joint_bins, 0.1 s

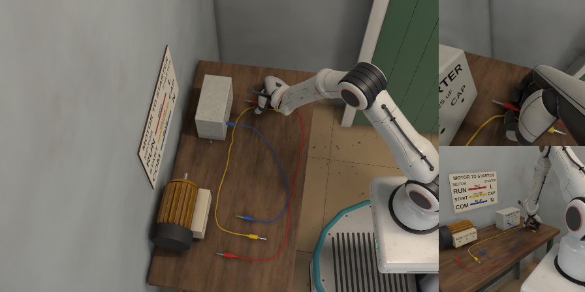R joints 43 47 102 86 -20 -10, 543 -492 1, 42 0 -91, -24 -96 -11, 14, tips 24 42 155, 24 92 157, 9 62 105, -14 57 94, -30 55 84. Torso joints 575. Base. Camera 550 620 1848, 6 -45 -89, -100 -2 -6

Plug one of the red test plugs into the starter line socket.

128 128 128 128 128 128 25 128 128 128 128 128 128 128 128 128 128 128 128 128 128 128 128 128 128 128
